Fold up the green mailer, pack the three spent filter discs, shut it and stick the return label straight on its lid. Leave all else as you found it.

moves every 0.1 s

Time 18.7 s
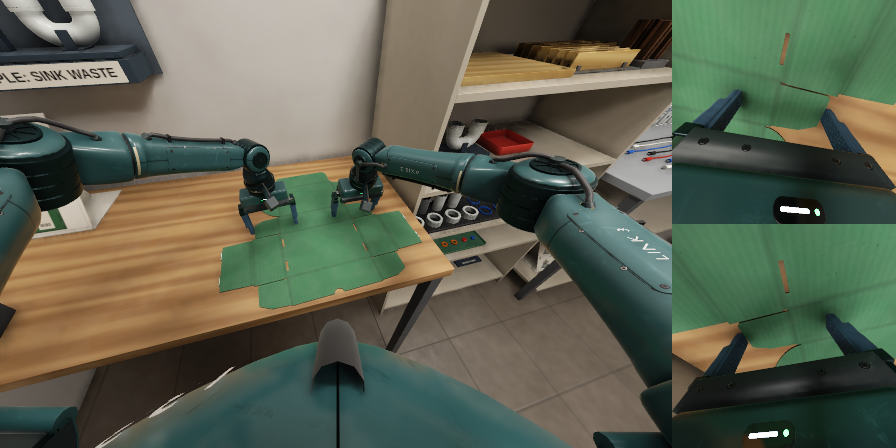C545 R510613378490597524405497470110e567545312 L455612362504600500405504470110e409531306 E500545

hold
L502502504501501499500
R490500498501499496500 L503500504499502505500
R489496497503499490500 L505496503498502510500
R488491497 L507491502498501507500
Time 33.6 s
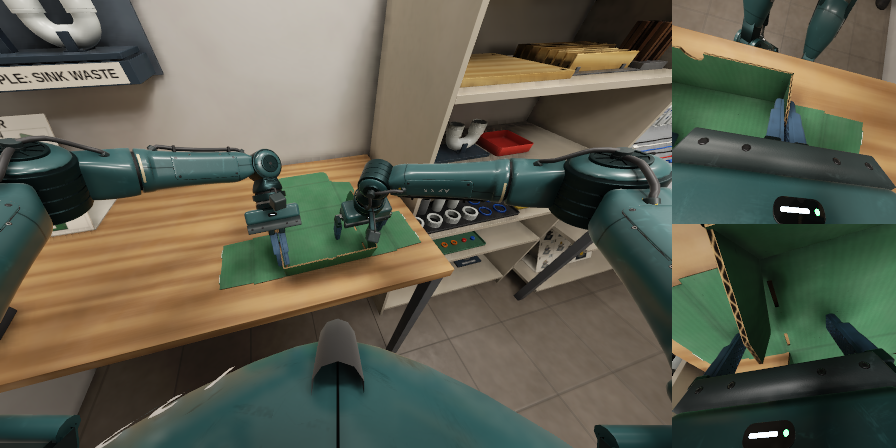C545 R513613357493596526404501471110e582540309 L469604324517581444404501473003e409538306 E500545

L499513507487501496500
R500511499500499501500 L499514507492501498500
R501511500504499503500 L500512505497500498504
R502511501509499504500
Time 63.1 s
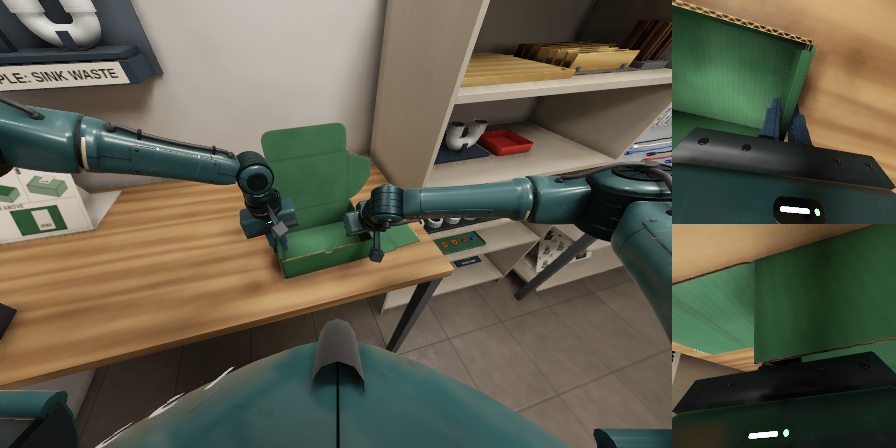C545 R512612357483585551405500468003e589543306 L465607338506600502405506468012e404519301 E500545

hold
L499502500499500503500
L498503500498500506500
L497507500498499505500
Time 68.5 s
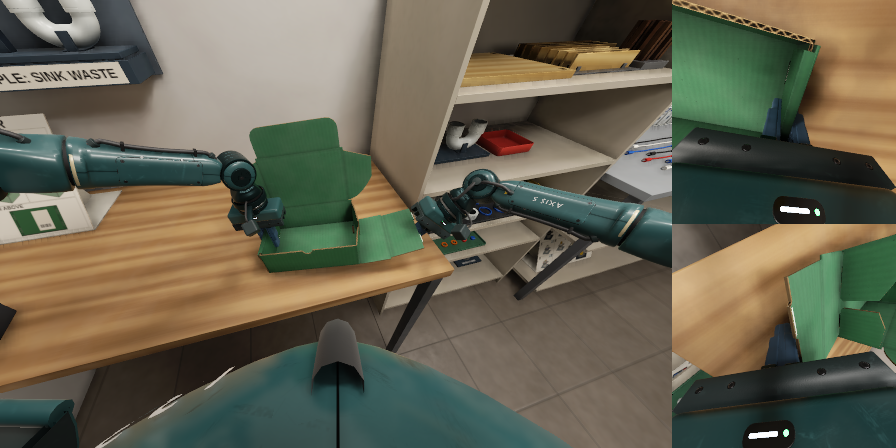C545 R539611345438578496422438495000e614550286 L459609343511599501401511497009e397527297 E500545

R493500500e498497503 L501503500499500511500e520491511
R492500499e498498503 L501504500499500510500
Re498498503 L501503500499500507500
R498500500
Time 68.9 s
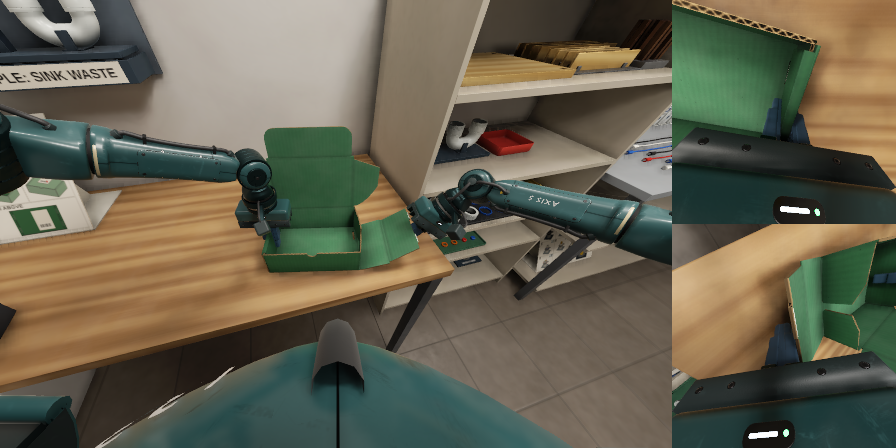C545 R537611344438578496422438495000e613549287 L459609343500600501400500497009e403523301 E500545

hold
hold
R496494500500500500517
R492487500500500500533
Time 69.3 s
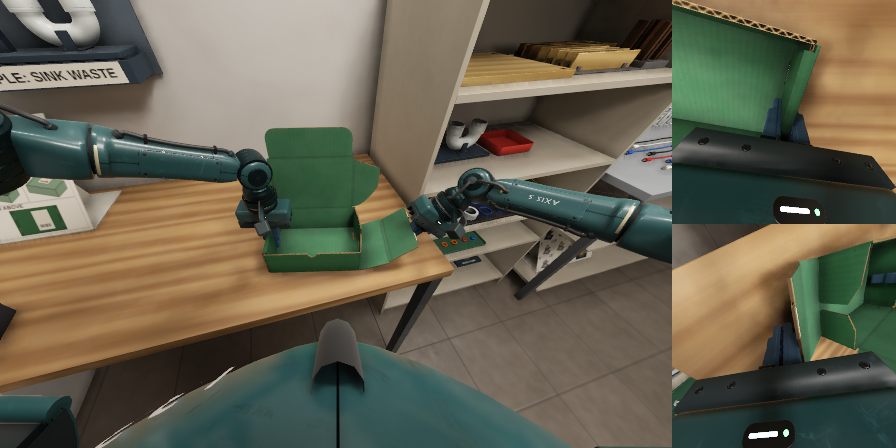C545 R536609344438578496422438495006e613548287 L459609343500600501400500497009e404523301 E500545

R491485500
R492488499500500500539
R491490499500499501500
R489491499500499502535
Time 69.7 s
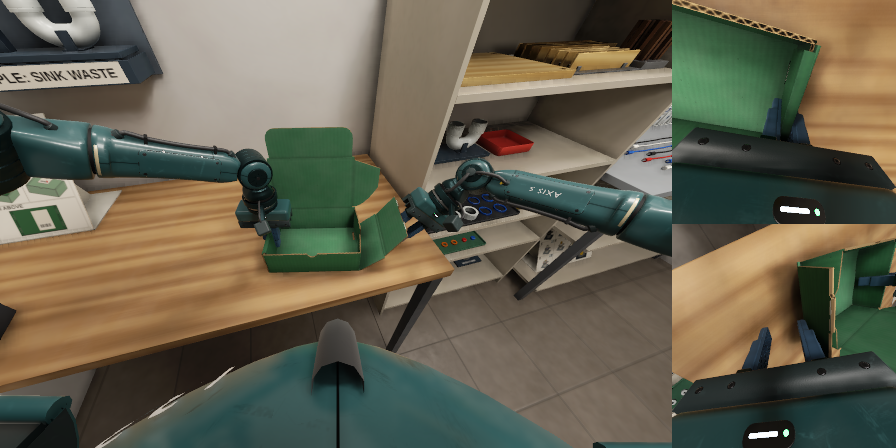C545 R532604344437578496422437494042e613547288 L459609343500600501400500497009e404523301 E500545

R485491499500500502500
R480490499500500502518
R474487499
R471486499
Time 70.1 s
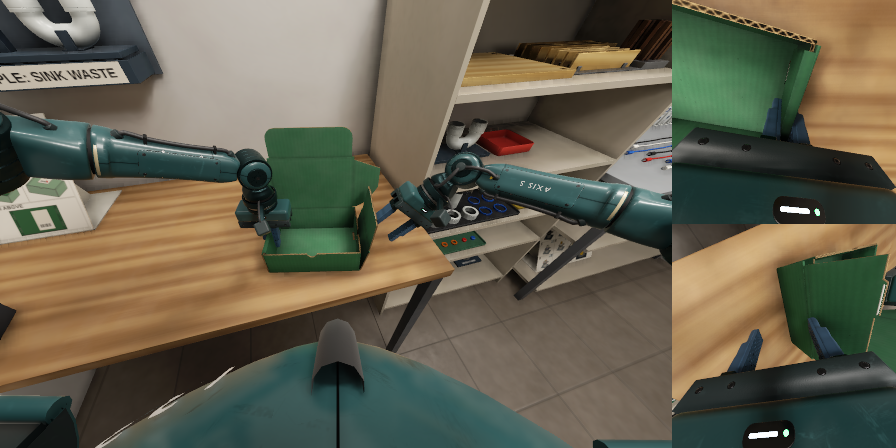C545 R525600344436576496424436495064e610546291 L459609343500600501400500497009e404523301 E500545

R468488498500500500500
R468493498500500498500e483492516
R468497498500500496500e481490517
R468501498500500494495e475490520
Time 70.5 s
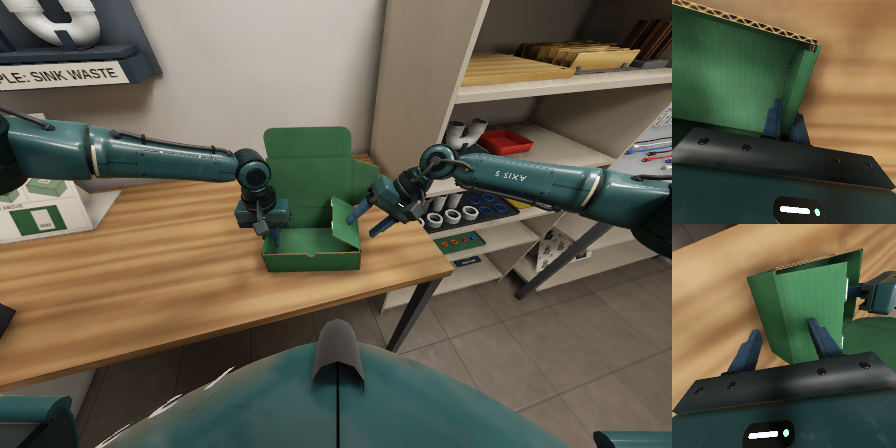C545 R510596343439579496421439495064e603542297 L459609343500600501400500497009e403523301 E500545

R476509498500500489500
R485515499501500484489
R493519499501500482500
R496521499500499482492
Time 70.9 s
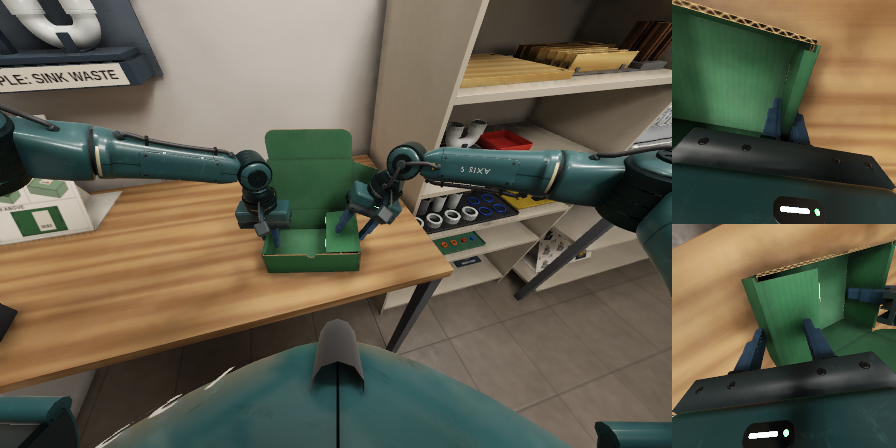C545 R506601343459591498409459494049e593538304 L458609343499600501400499497009e404523301 E500545

R500522499500499482500
R502519499500499483490
R505517499500500483490
R505514500500500483493
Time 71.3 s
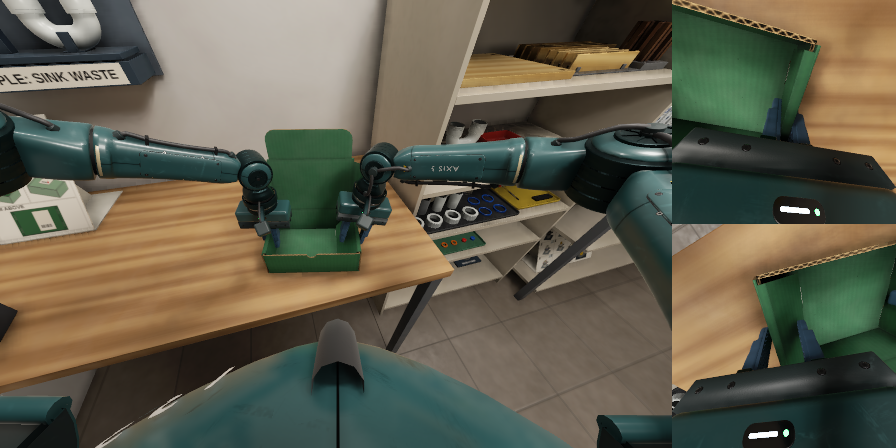C545 R507606343481598499402481494037e582533309 L459609343499600501400499497009e404523301 E500545

R508511500500500483500
R509509501501499484500
R507505501501499490500
R504502501500500496500
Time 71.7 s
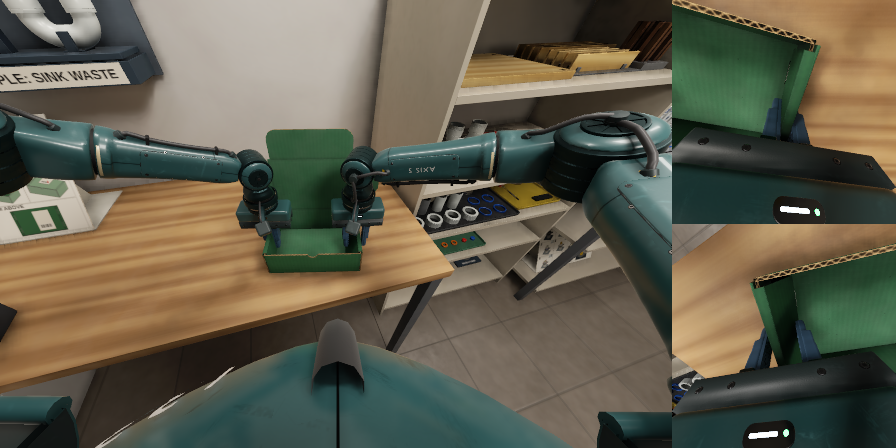C545 R510609343502600501400502493033e574531311 L459609343500600501400500496009e404523301 E500545

hold
L500503500499500500500
R501501500
hold
R500500500 L500500500500500500500
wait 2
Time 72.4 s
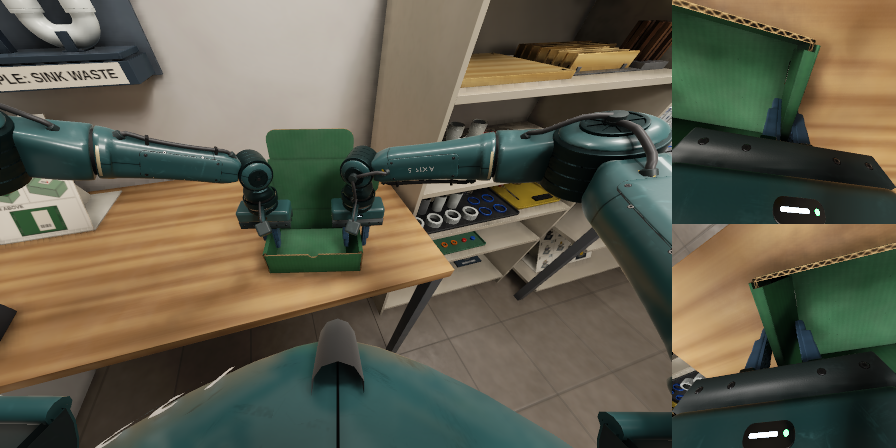C545 R510609342502600500400502493033e574531311 L459609343500600501400500496009e404523301 E500545

hold
hold
R502502501500500499500 L499502500
L499503499499500500500
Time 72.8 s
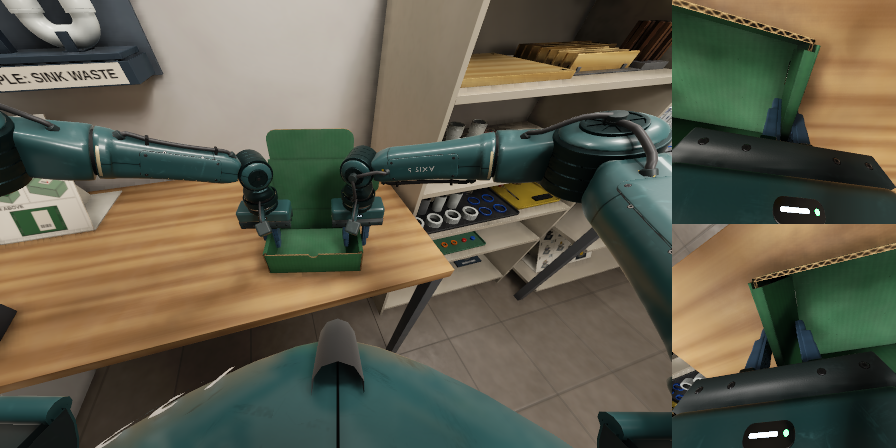C545 R510609343502600500400502493033e574531311 L459609343500600501400500496009e404524301 E500545

R502502501500500499467 L499503498
hold
hold
hold
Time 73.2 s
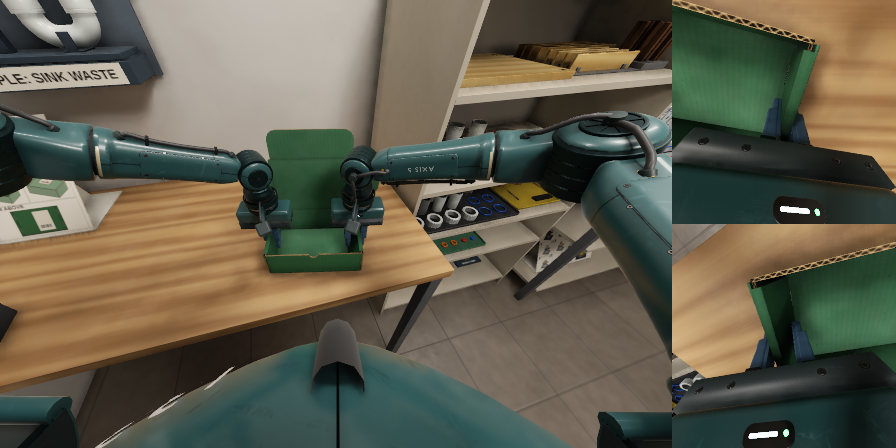C545 R510609343502600500400502493022e574531311 L459609343500600501400500496009e404524301 E500545

R503502500500500499500
R503502500500500502500
R503502500500500505500
R502502500500499506500
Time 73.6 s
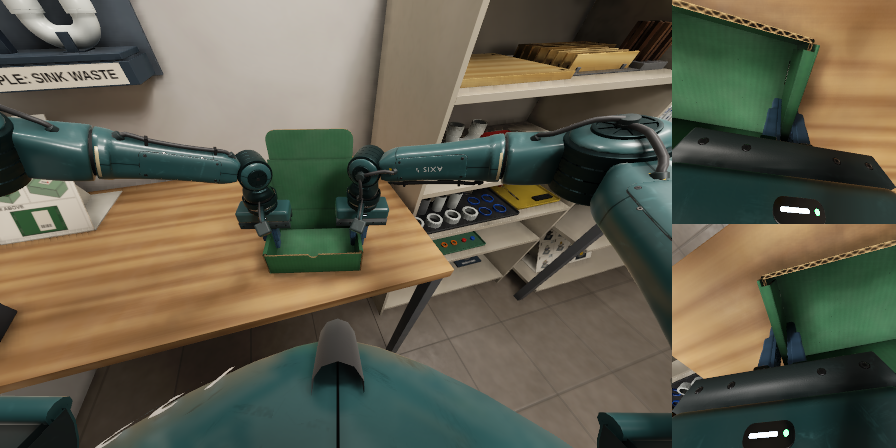C545 R511609343497600500400497494010e577531310 L459609343500600501400500496009e404524301 E500545

R501502500500499505500
R501502500500500504500
R502502500500500501500
R503503500500500497500
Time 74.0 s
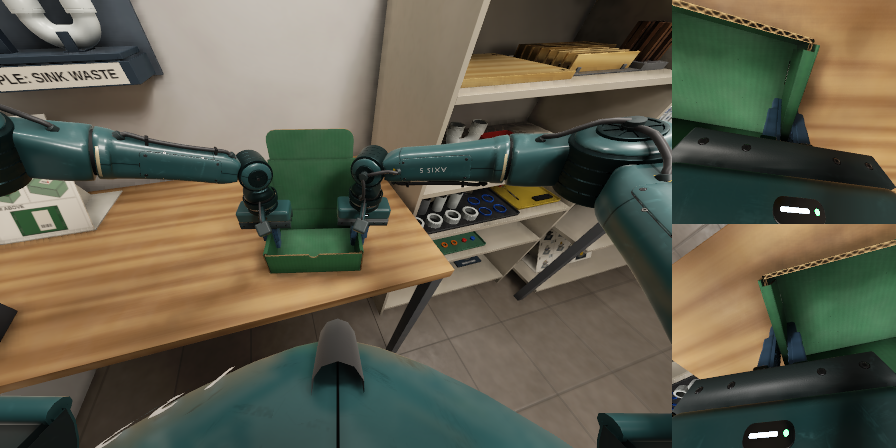C545 R511609343496600500400496494011e578532310 L459609343500600501400500496009e404524301 E500545

R504506501500500496500
R503510501
R504515501
R504519501
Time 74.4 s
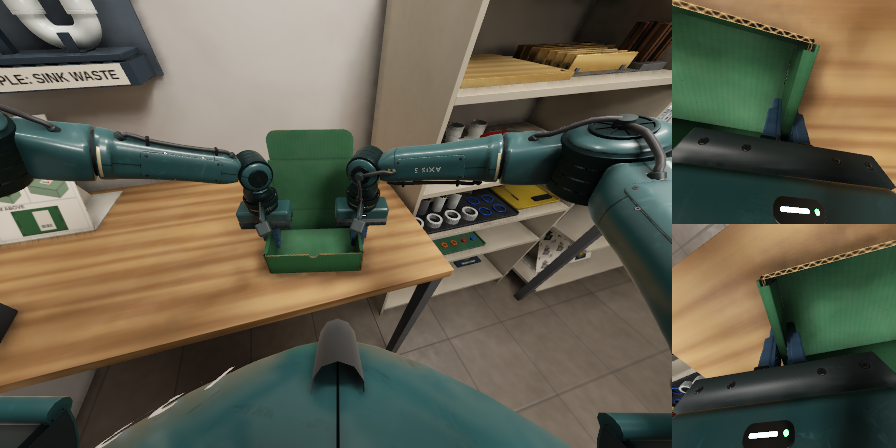C545 R512609343499600500400499494009e576531311 L459609343500600501400500496009e404524302 E500545

R504522500
hold
R503514499499499500500
R503506499
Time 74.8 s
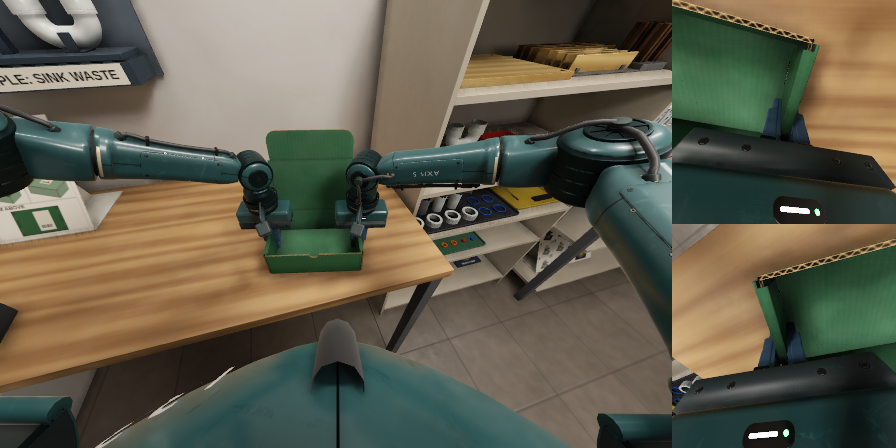C545 R512611344500600501400500494009e576532311 L459609343500600501400500496009e404524302 E500545

R503502499
hold
hold
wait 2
R503501500499500500510 L498502500
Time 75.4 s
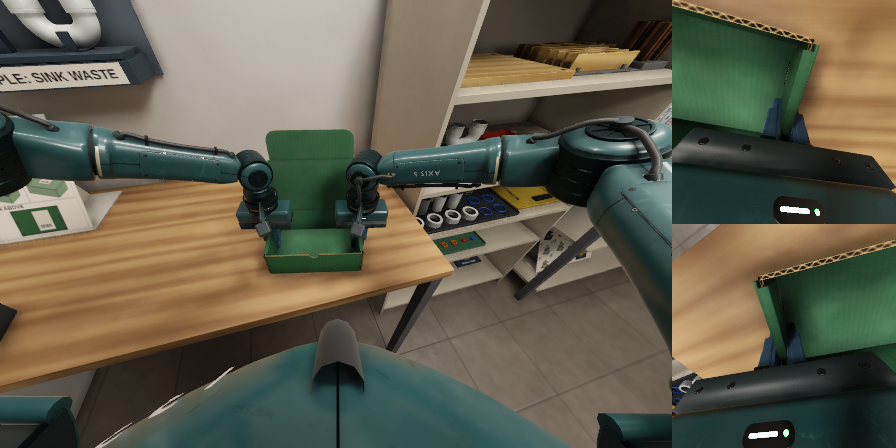C545 R512610343500600501400500494009e576532311 L460609342500600501400500496009e404524301 E500545

R503501500499500500506
hold
L499502500
R501500500499499500514
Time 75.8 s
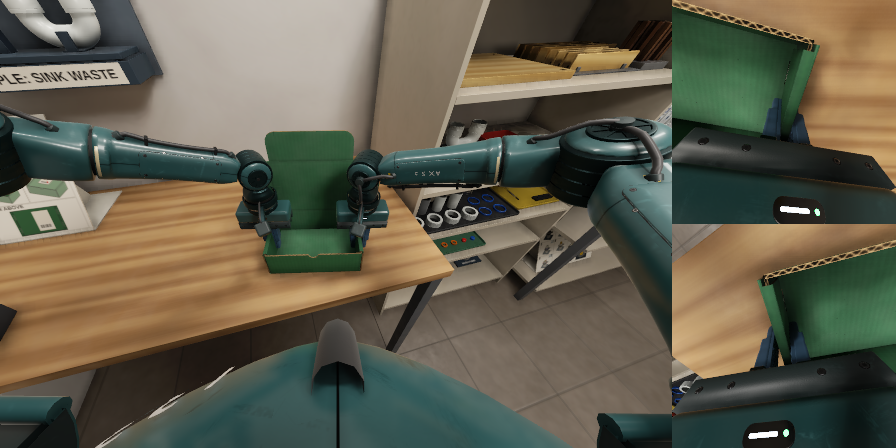C545 R512611343500600501400500494016e576532310 L459609342500600501400500496009e404524301 E500545

hold
hold
R499500500
R499499500501500501506
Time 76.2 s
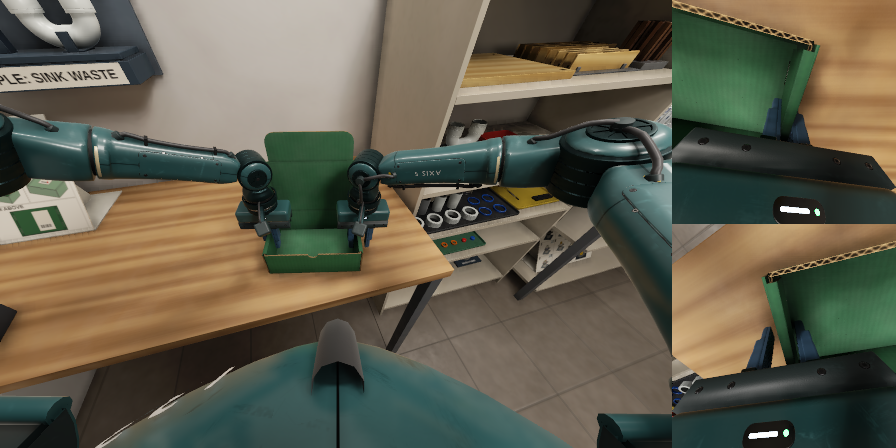C545 R513611343501600500400501493030e576532310 L459609343500600501400500497009e403524301 E500545

R499493499503500501500
R500484499507500500500
R500476498510500500500
R500472498511500501504
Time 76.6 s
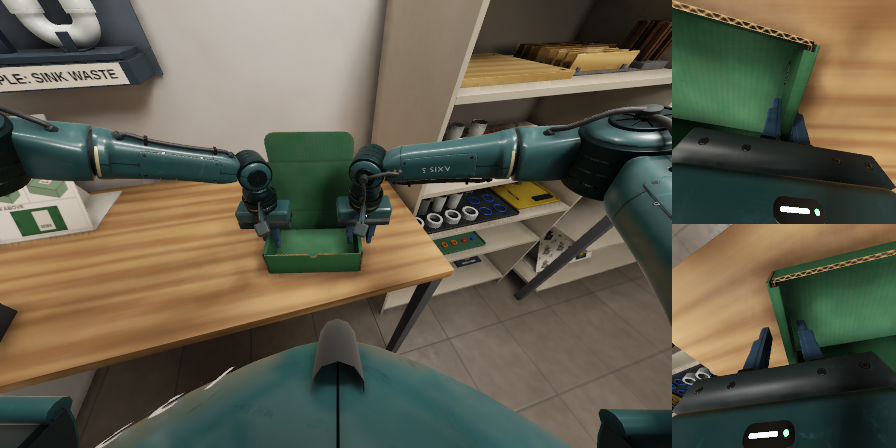C545 R513605342500600509400500493036e579528309 L459609343500600501400500497009e403524301 E500545

R500470498512500501500
R500472498512500501500
R500482498e504484495
R500494499502500500500e500492498
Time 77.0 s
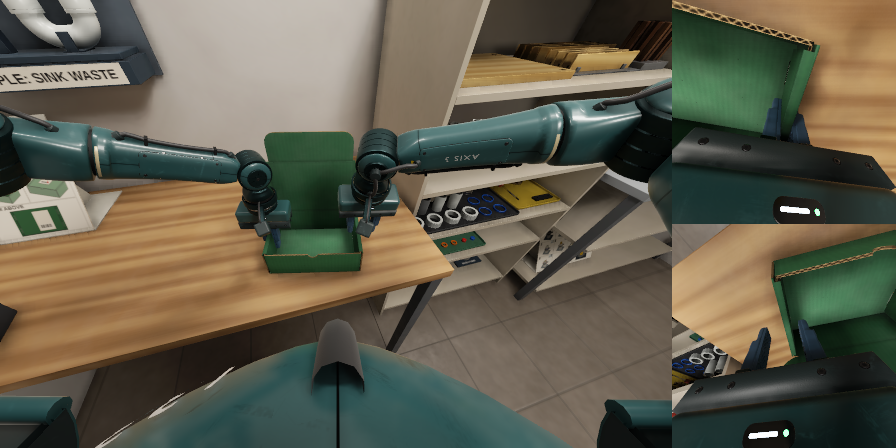C545 R513594342498597524400500493040e583520307 L459609343500600501400500496009e403524301 E500545

hold
hold
hold
B501503502
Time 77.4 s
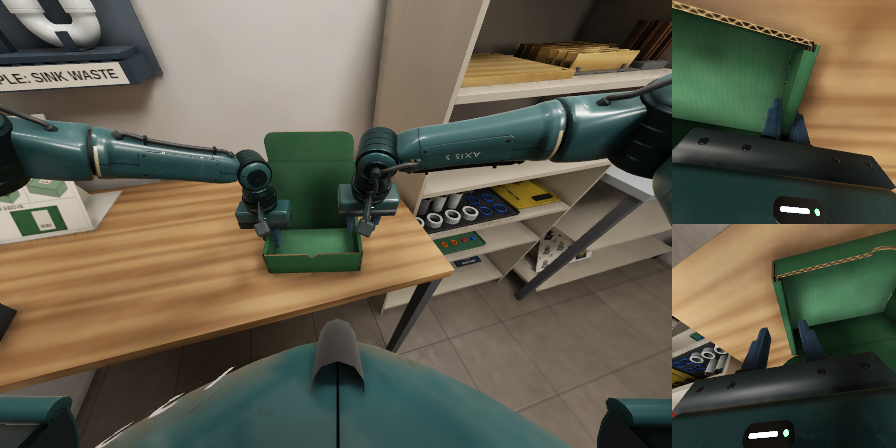C545 R513593342498597524400500493040e583519306 L459609343500600501400500496009e403524301 E500545

B503507505
B505513508
B507518512
B509523515
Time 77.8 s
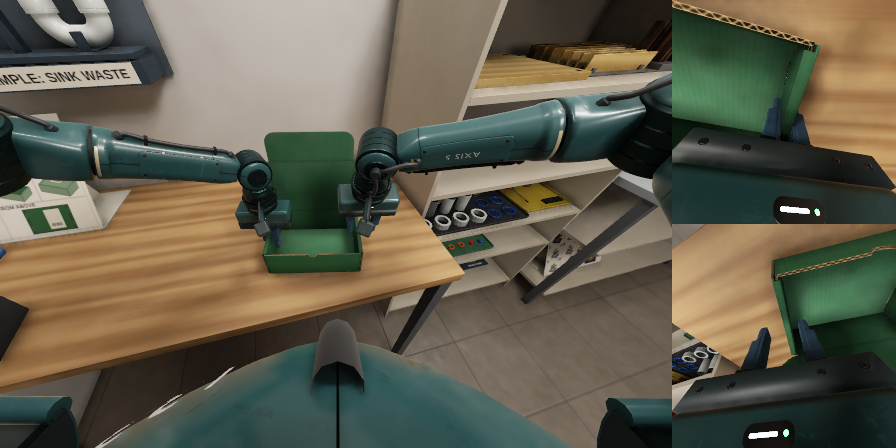C545 R512593342498597524400500493040e583519306 L459609343500600501400500497009e403524301 E500545

B510526518
B511530520
B513533523
B514536524
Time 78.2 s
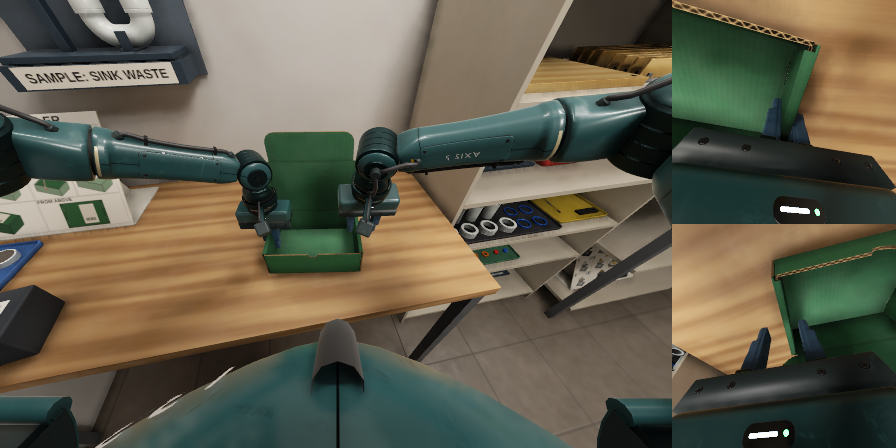C545 R513593342498597524400500493040e583519307 L459609343500600501400500497009e403524301 E500545

B514538525
B514538525
B514538526
B514537525
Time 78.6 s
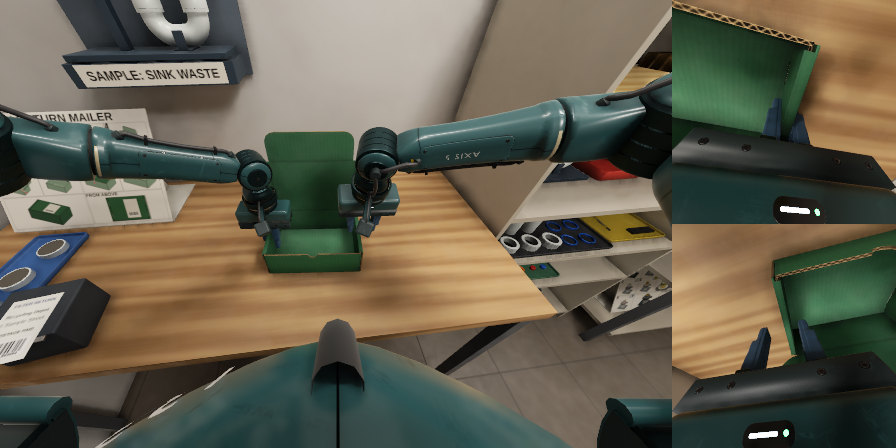C545 R513593342498597524400500493040e583519306 L459609343500600501400500496009e404524301 E500545

B514536524
B513534523
B512531521
B510528519
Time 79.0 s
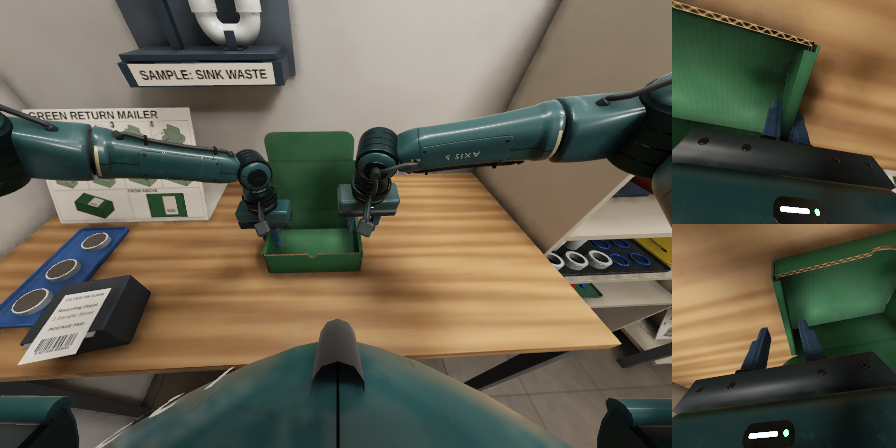C545 R513594342498597524400500493040e583519306 L459609343500600501400500497009e404524301 E500545

B509524516
B507519513
B505514509
B503508506
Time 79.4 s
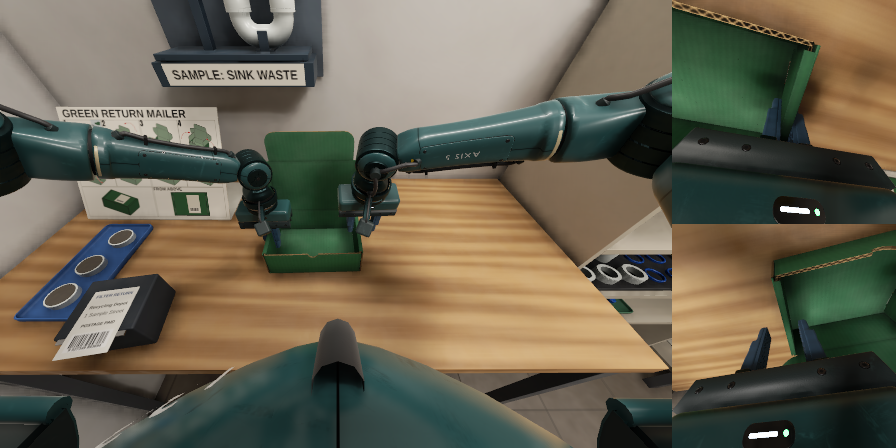C545 R513594342498597524400500493040e583519306 L459609343500600501400500497009e404524301 E500545

hold
hold
hold
hold
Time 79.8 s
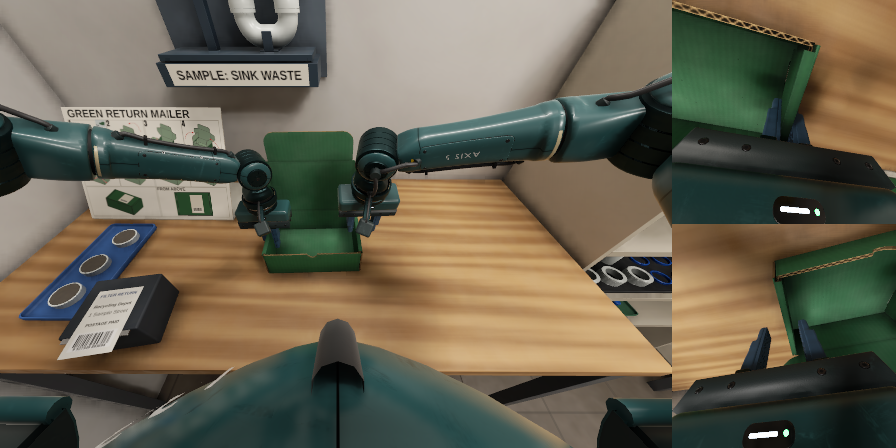C545 R513593342498597524400500493040e583519306 L459609343500600500400500496009e403524301 E500545

hold
R495500495500501500500 L495500497500501500500
R489500488500502500500 L489500492500502500500
R480500479500504500500 L481500486500504500500
R474500471500506500500 L475500481500506500500
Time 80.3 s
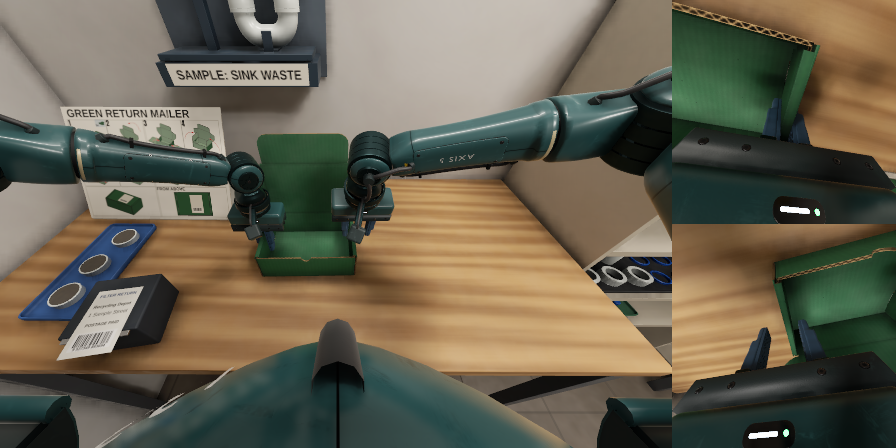C545 R510593338499597524400500495040e579519307 L456609340500600501400500498009e399523298 E500545

R467500464500507500500 L469500477500507500500
R463500460500507500500 L465500474500507500500
R461501458500508500500 L463499473500508500500e464508467
R462500459500508500500 L464499473500508500500
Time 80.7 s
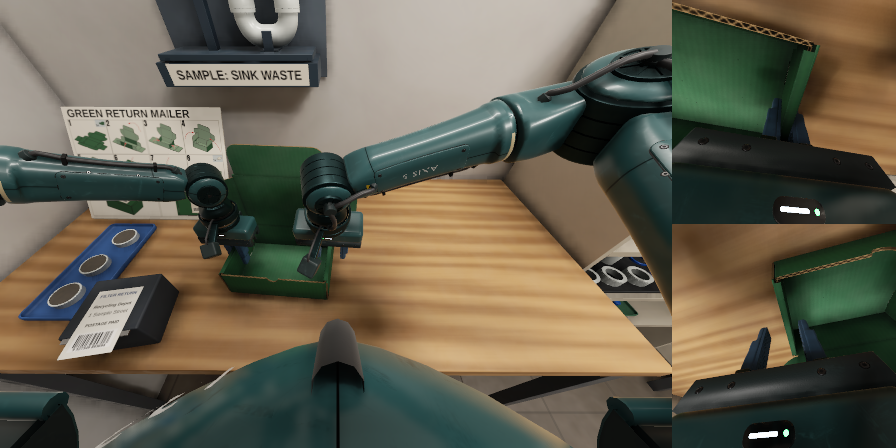C545 R493593320502597524400500507040e564517310 L440609329500600501401500510009e385524286 E500545

R465500462499507500500 L468500475499507500500
R470500467499506500500 L473500478499506500500e475512468
R478501476500505500500 L480500484500504500500e482512474
R484501484500503500500 L486500489500503500526
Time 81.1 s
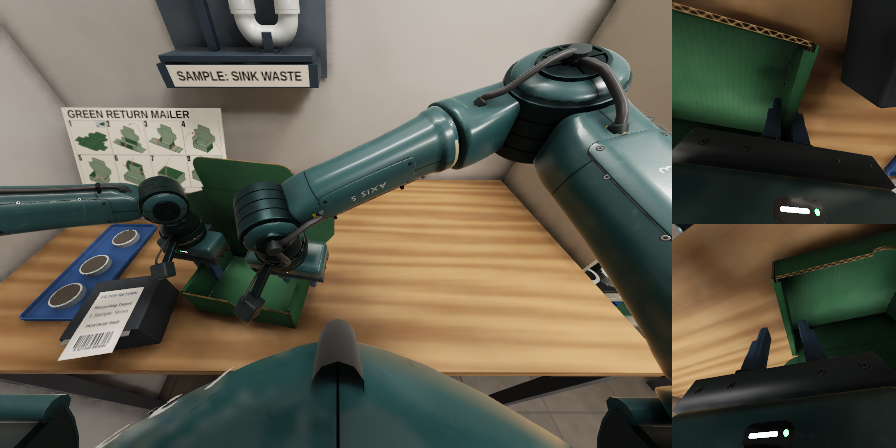C545 R481593306504597524401500516040e549517310 L429609320500600501402500519009e375529273 E500545

R492500493 L494499495
R498499498
hold
L500501500
